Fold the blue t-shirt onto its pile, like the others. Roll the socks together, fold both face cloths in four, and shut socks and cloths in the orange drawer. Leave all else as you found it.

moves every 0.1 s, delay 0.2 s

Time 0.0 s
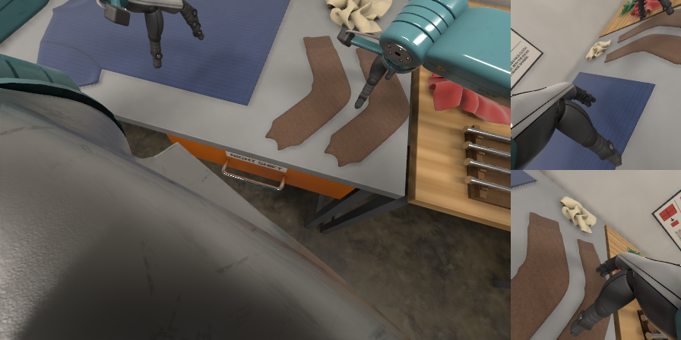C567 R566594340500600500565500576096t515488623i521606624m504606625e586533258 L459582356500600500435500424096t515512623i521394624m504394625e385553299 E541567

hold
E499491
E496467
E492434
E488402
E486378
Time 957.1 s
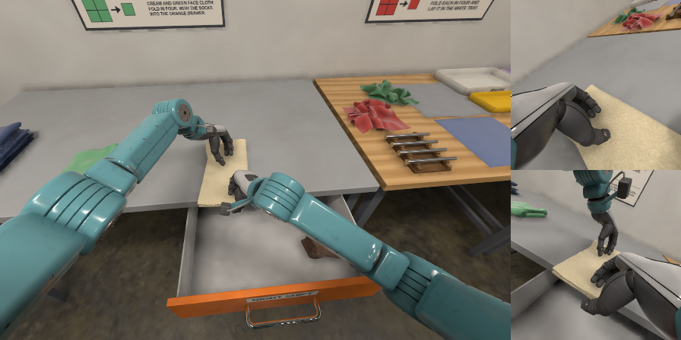C546 R486616336464593507486487598037t515521625i521572625m504573625e570599279 L477615377527595483470492405036t515478624i521428625m504427625e438564293 E494546

Re517476524
Rm501498500e515473524
Re513471523
Re510470522
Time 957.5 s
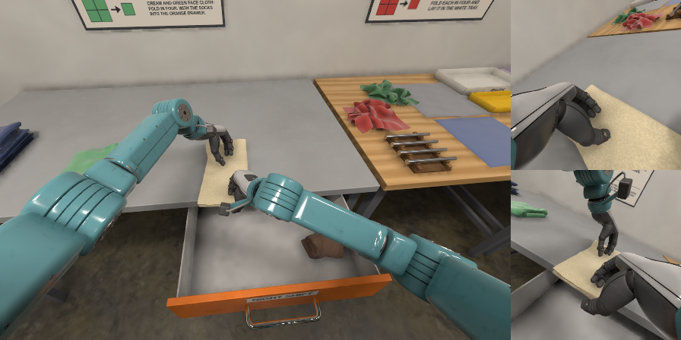C546 R486615336464593507486487598036t515521625i521572625m503573625e576590288 L477614377527595483470492405036t515478624i521428625m504427625e438564293 E494546

Re508470520
hold
Re501492505
hold
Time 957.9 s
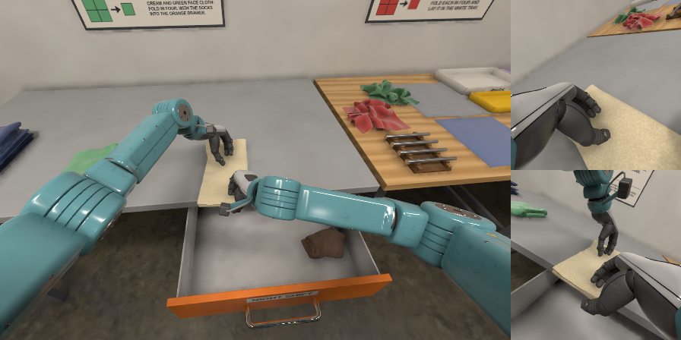C546 R486616336464593507486487598036t515521625i521572625m504572625e579580294 L477614377527595483470492405036t515478624i521428625m504427625e438564293 E494546

hold
R500501500500500500500 L498497500500500500500
R500500500501499500500 L497492499501499499500
R500499500502499500500 L495488498503499499500m500498501
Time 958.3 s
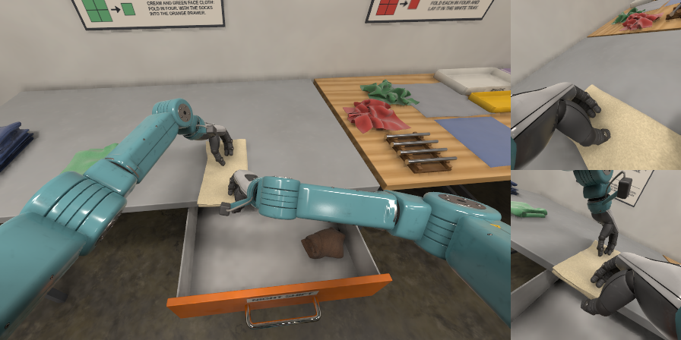C546 R486616336464593507486487598036t515521625i521572625m504572625e580578296 L477614377527595483470492405036t515478624i521428625m504427625e438565292 E494546

R500498499503499500500 L492485496505499499500m500501500
R501499499505498501500 L488487491507499498500m500503499
R502500499507497501500m499500500 L484489484510499497500
R502500499508497500500m499501500 L479492473511498496500
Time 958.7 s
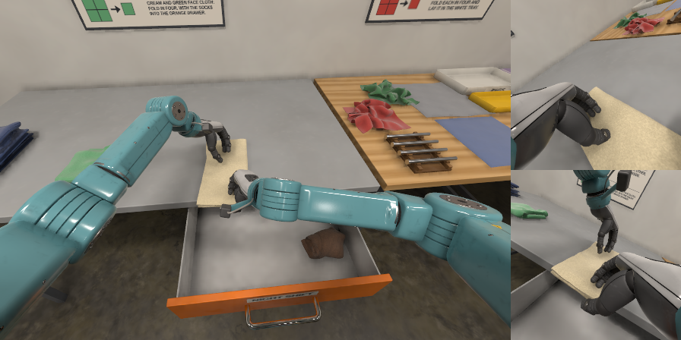C546 R486615336464593509485484598036t515521625i521572625m504571625e580578295 L475610376528595488471496404037t515478624i521428625m504425626e432568290 E494546

R502501498509497500500m500501500 L476493465511498496500
R503502498509497501500 L477495460511498496500
R503502498509497501500 L481497458512499496500
R503502498509497501500 L490500459512498496500
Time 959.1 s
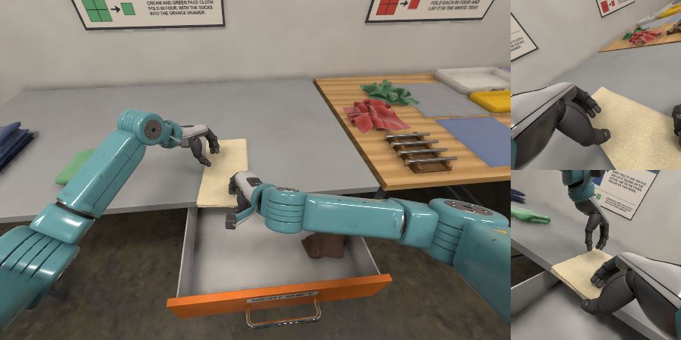C546 R487615335463591519480472594036t515521625i521572625m504572625e584581292 L465605364533594506475515404036t515478624i521428625m504427625e411585273 E494546

R503503498509496502500e508503493 L498503462511497497500
R503503498509496502500 L504508461511497497500
R503503498509496503500 L507512460511496498500
R502503498509496503500 L508514462511496498500
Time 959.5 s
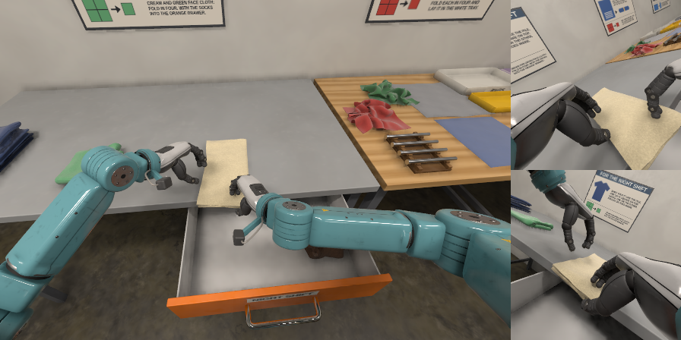C546 R489616335459587529476459588036t515521625i521572625m504572625e587583289 L462605348536590524480533408036t515478624i521428625m504427625e402595253 E494546

R503503499510496503500 L509515468512496497500
R503504500510496503500 L508516478512496497500
R502504500510497503500 L507515488512497498500
R501505501509498503500 L505515497513499498500
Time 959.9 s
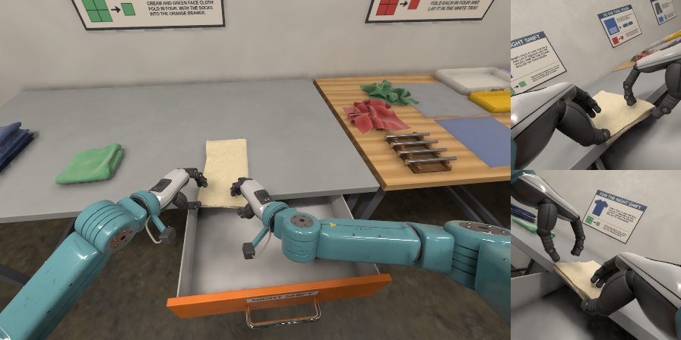C546 R489617335455581537474448581036t515521625i521572625m504572625e590585286 L465610335537584539486547413036t515478624i521428625m504427625e404603237 E494546

R501505501509499504500 L504516501513500498500
R500504502509500504500e499510491 L503514502512500498500
R500503502508501503500 L502510503510500499500
R500503503506500502500 L501507506507500499500
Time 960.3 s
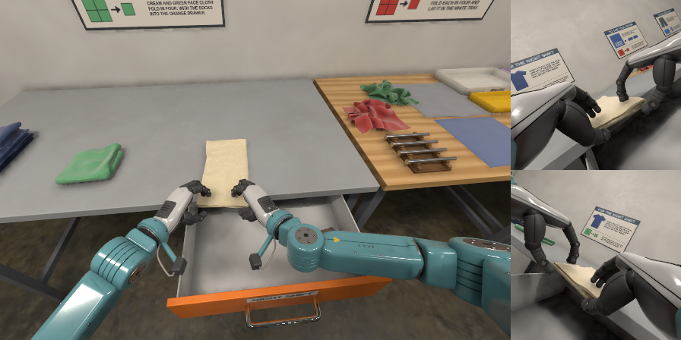C546 R490618335449572548474435571036t515521625i521572625m504572625e591590280 L468617333539573556490564424036t515478624i521428625m504427625e412608224 E494546

R500502503 L500504507504500499500
R499502503502500501500 L500502506
R499500503 L500501505501500500500
hold
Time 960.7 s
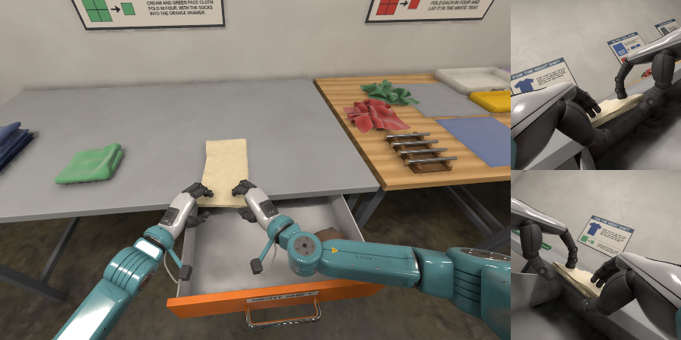C546 R490619337447567553476429566036t515521625i521572625m504572625e591592278 L468619335540567563490571430036t515478624i521428625m504427625e414609224 E494546

hold
hold
R500503500 L500503500
R500505500 L500506501
R500505500 L500505499
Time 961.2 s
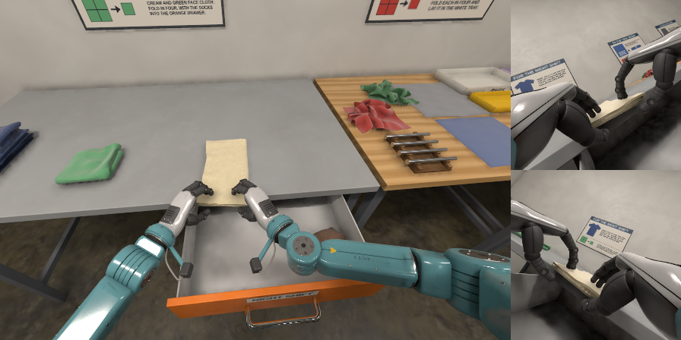C546 R489619337447566553476428565036t515521625i521572625m504572625e590592278 L468619336540566563490572431036t515478624i521428625m504428625e414609225 E494546

L500503498
R500502500
Lm500502500
hold
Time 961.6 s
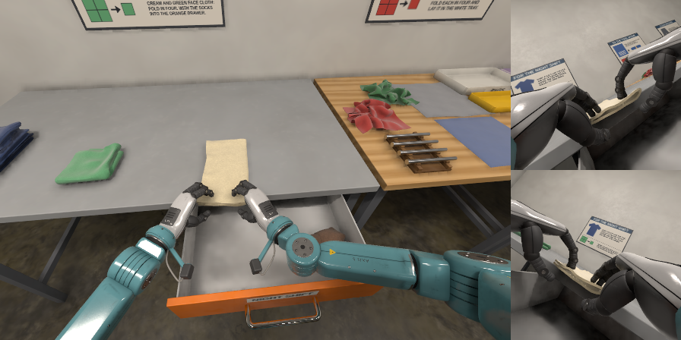C546 R489620337447566554477428565037t515521625i521572625m504573625e590593278 L468620336540566563490572431037t515478624i521428625m504426626e414609224 E494546

Lm500503499
Rt500504500i500498500m500497500 L500501499500500500500t500497500i500502500m500504499
R500502499501500500500t500506500i500496500m500495500 L500501498501500500500t500495500i500504500m500506500
R500501498503500501500t500506500i500496500 L501501497503500499500i500504500
R500501498503500501500t500506500i500496500m500497500 L501501497503500499500t500496500i500504500m500506500
R499501499503500501500t500505499i500495500m500500499 L501500498503500500500t500496500i500504500m500501499
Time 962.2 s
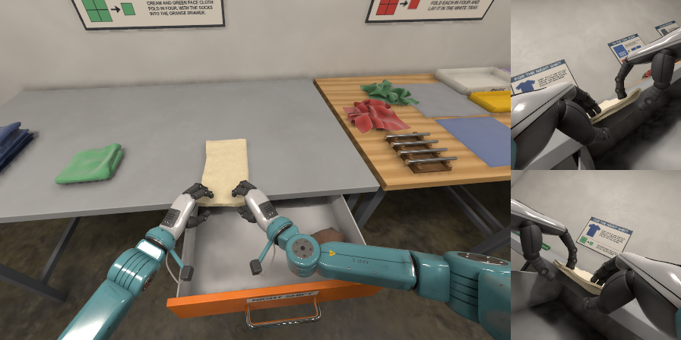C546 R489620337447564555477426563030t515526625i521570625m504572626e590594277 L468620335540564565491574433030t515474624i521431625m504427626e415610223 E494546

R499500500503500501500t500505499i500495500 L500499500503500500500t500496500i500504500
R499498501503500501500t500504500i500495500 L500498501503500499500t500496500i500504500
R499497501i500494500 L500497502t500496500i500505500
R499496501499500500500t500503500i500494500 L501496502t500496500i500505500
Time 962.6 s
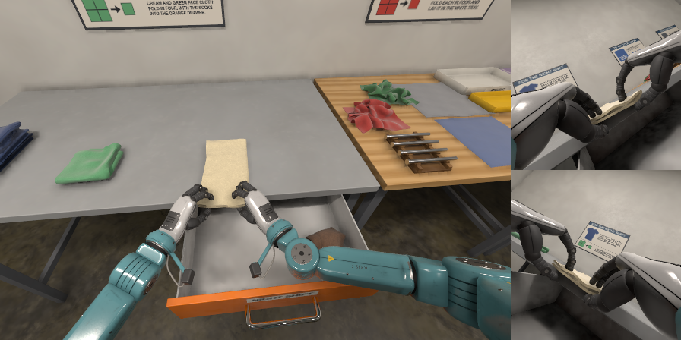C546 R489620337446561558478423560021t515532624i521565626m504572625e589595276 L468620335541561568491577436023t515470624i521435625m504428625e416610222 E494546

R499495501t500504500i500494500 L501496501499500500500t500496500i500505500
R500496501498500499500t500504500i500494500 L500496501498500501500t500496500i500505500
R500496501498500499500t500504500i500494500 L500496501497500501500t500496500i500505500
R500496501498500499500t500505500i500493500 L501496501497500500500t500496500i500506500
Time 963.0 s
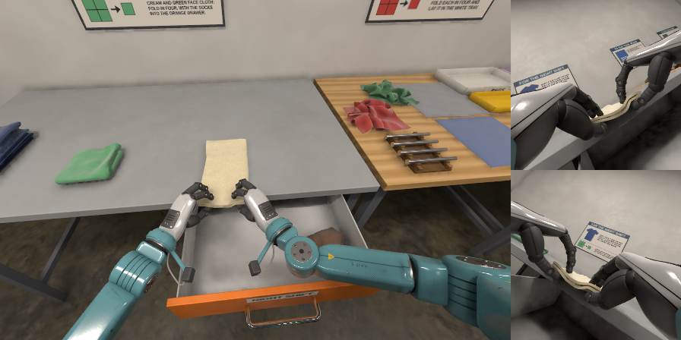C546 R489618337446562557478424561015t516535625i521559626m504572625e589594276 L468618335541562567491576436016t515465624i521441626m504428625e416610223 E494546

R500496501497500499500i500492499 L501496500498500500500t500496500i500506500
R499497500t499506499i500490497 L500496500498500500500t500495500i500507499
R499498499498500499500t500507499i499494498 L500497500497500501500t500494499i500508498
R500499499498500499500t501519493i498485494m500496499 L500499499t500493499
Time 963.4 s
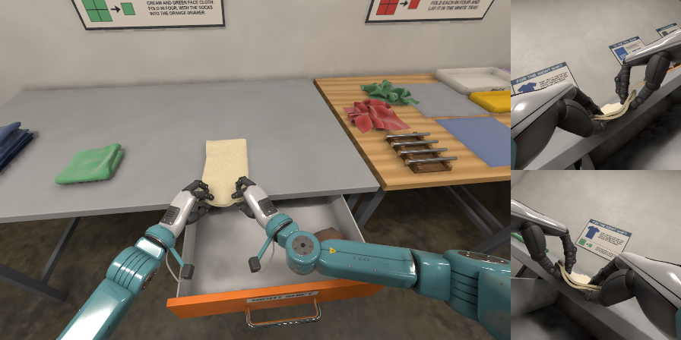C546 R489617338447565555477427564012t516536626i522555627m504572625e590593278 L469616335540564565491574433012t516463625i521445627m504428625e415609224 E494546

Rt503533485i497476489m500491497 L500500499499500500500t501482494i499513495m500505499
Rt505541477i496468484m500487496 Lt503468485i498522490m500510497
L500500500t505458476i497530484m501514495
Rt506539478i496467483
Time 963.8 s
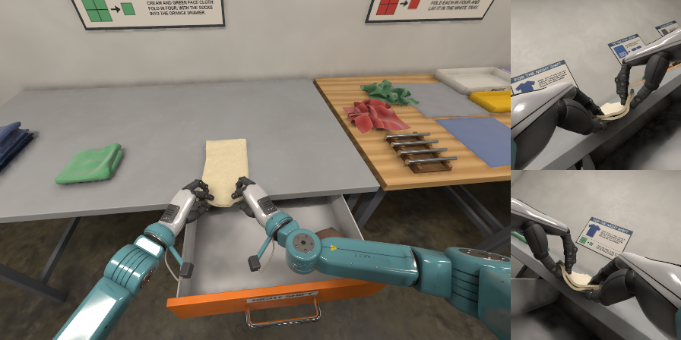C546 R489616337448566554476428565004t514541624i522555627m504564622e590592278 L469616335540566564491572431007t516461625i521445626m504433624e414609224 E494546

Li498531484m500506498
Rm500495498
R500499499t506540477
R500495499499500499500 L500496499498500501500t505459477i497531484m500506498
R500491498497501498500 L500491498497499502500
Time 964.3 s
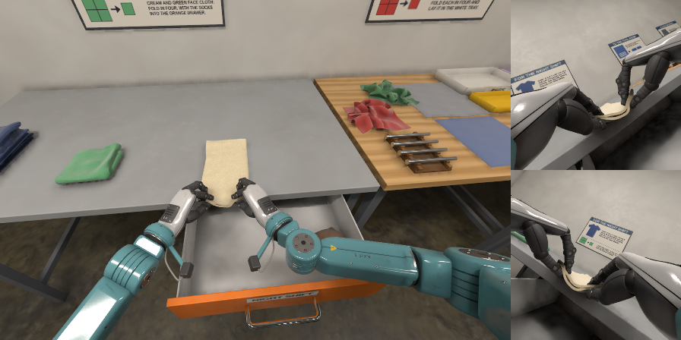C546 R489616337448566554476428565003t515541625i522554627m504562623e590592278 L469616335540566564491572431003t516460625i521445627m504438623e414609224 E494546

R500487497496502496500e501489511 L500487496495499502500i497532484
R501485495495502494500 L500484495494500502500t505458477
R501483494494501494500 L500483494493500503500e487494510
R501484493493500495500 L501483493492501502500t505456476m501506498e488494512
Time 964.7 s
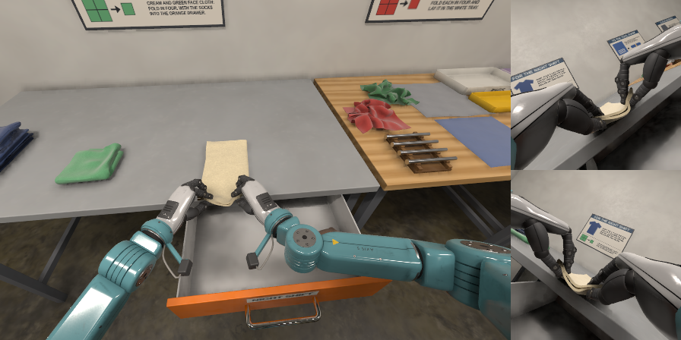C546 R489611336452571551474433569003t515541625i522554627m504562623e591588282 L469612334538571559489567427003t515461625i521447627m504439623e413609226 E494546

R501484492492500496500 L501484491491501502500i496531483e490494513
R500484491490499496500 L501484491490501502500
R500484493490499496500 L501485492490501502500t505456476i496532483
R500484496490499496500 L501484495489501502500
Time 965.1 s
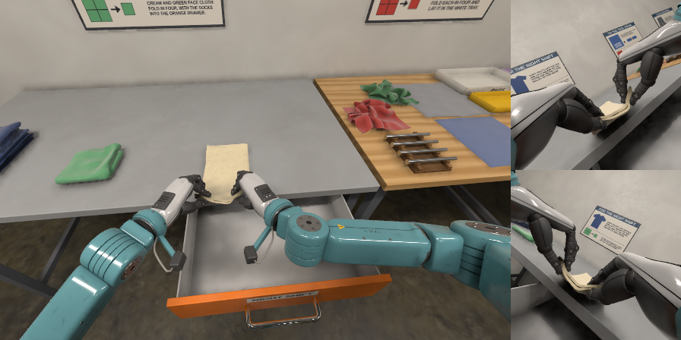C546 R490606333457579544471442576003t515541625i522554627m504562623e591584286 L469606330536578551487558420003t516461626i522446627m505439623e409607229 E494546

R500484499490500496500 L501484498488501502500
R499483501489500496500 L500484500488500502500
R499483502488500495500e494476517 L500484501488500502500
R499484502488500495500 L500484502488500502500
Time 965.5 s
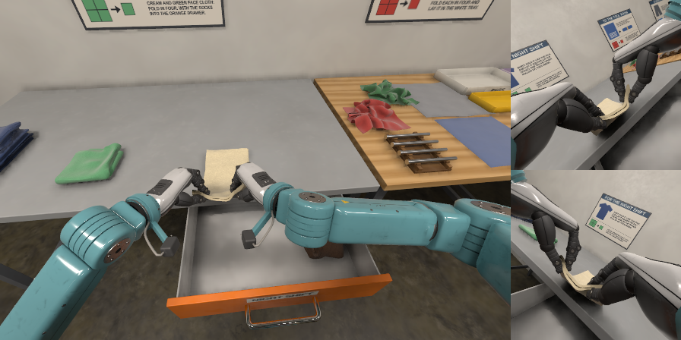C546 R490598331462588529467457584002t514541625i522554627m504562622e590575293 L469599328534587536485542411003t516460626i522446627m505439623e407603241 E494546

R499487502491500496500 L501487502490500502500
R500491501493500497500 L501491501493500502500
L500495500496500501500
R500498500
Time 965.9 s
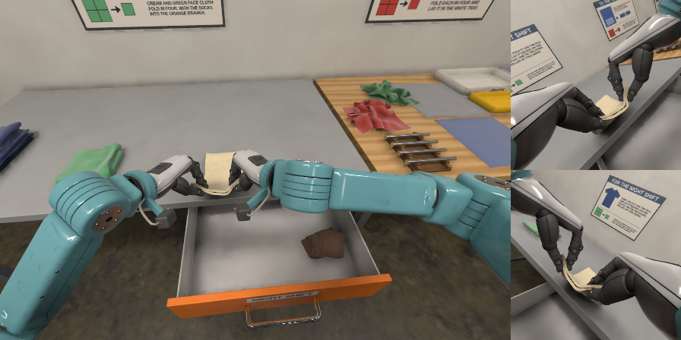C546 R490593331467593517465471589002t514541625i522554627m504562622e587568298 L469594328532592523484529406003t516460626i522446627m505439623e408599252 E494546

L500499500
hold
hold
R500496501498499500500 L501496500498501500500
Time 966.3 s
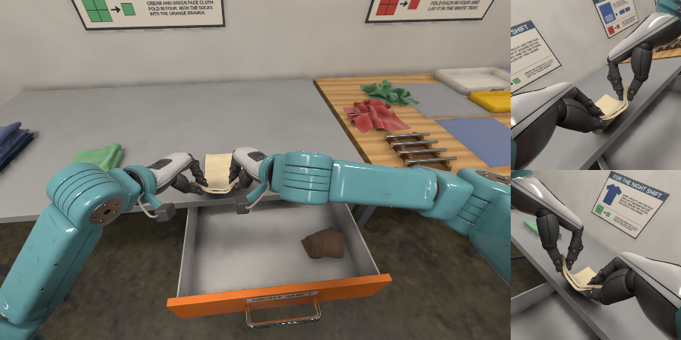C546 R490593331468593516465472589002t514541625i522554627m504562622e587568299 L469593328531592522484528405003t516460626i522446627m505439623e408599253 E494546

R501492501497500499500 L501491501496501501500
R502488502495500498500 L501488502495500501500
R501487502494500497500 L501488503494500501500
R501490504494500497500 L501491505493500501500
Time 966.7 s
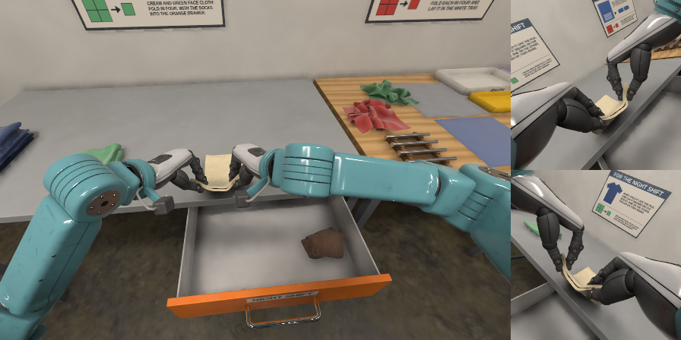C546 R490591331468594513464475590002t514541625i522554627m504562622e587566299 L469590328531593518483524404003t516460626i522446627m505439623e409598256 E494546

R501496506494500498500 L501495507494500501500
R501499511495500498500 L501499512494500501500
R500499516495500498500 L500500517495500501500
R499499521495500498500 L499500522495500501500
